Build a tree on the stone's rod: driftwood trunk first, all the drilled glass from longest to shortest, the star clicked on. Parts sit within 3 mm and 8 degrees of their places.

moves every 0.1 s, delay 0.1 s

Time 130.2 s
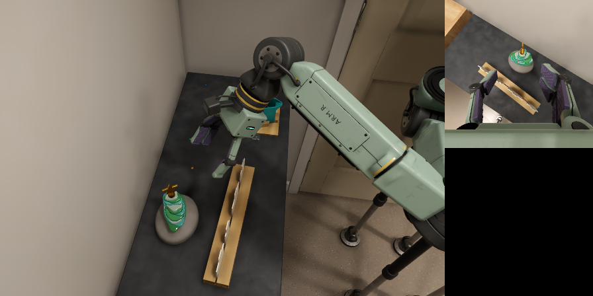C553 R495651353451585479461500592081e589626308

done
